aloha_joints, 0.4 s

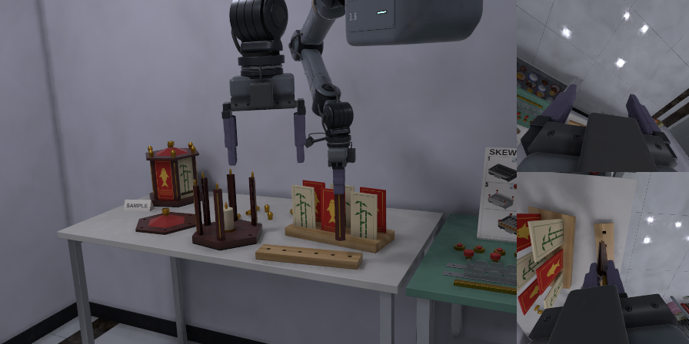R joints -11 68 -73 132 -10 -63 -56, 56 -244 222, 0 0 -100, 52 86 0, 18. L joints 115 55 -128 112 -69 7 -147, 440 330 462, 0 0 -100, 94 -34 0, 94. Torso joints 728. Base. Camera 681 1125 628, -27 -94 -23, -96 29 -5
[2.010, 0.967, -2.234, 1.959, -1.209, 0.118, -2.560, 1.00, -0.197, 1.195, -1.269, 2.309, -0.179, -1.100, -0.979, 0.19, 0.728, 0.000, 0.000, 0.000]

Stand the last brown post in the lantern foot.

[2.010, 0.967, -2.234, 1.959, -1.210, 0.118, -2.560, 1.00, -0.076, 1.389, -1.140, 2.286, -0.532, -0.831, -1.021, 0.00, 0.728, 0.000, 0.000, 0.000]
